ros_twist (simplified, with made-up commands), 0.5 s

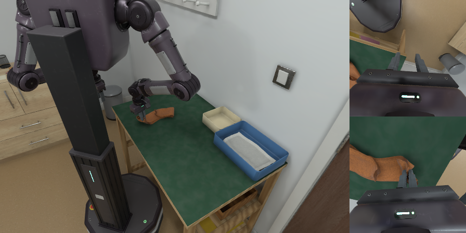R 235 -99 45, 12 -5 -99, -87 48 -12, 5. L 295 204 97, 8 0 -100, 46 89 4, 41. Base. Camera -658 -532 803, 77 21 -61, 26 -96 1

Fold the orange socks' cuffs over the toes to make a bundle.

right_twist: {linear: {x: 0.084, y: -0.069, z: 0.083}, angular: {x: 0.12, y: 0.10, z: -0.28}}
right_gripper: {position: 0.007}
left_twist: {linear: {x: 0.000, y: 0.000, z: 0.000}, angular: {x: 0.00, y: 0.00, z: 0.00}}
left_gripper: {position: 0.041}
cmd_vel: {linear: {x: 0.000, y: 0.000}, angular: {z: 0.000}}
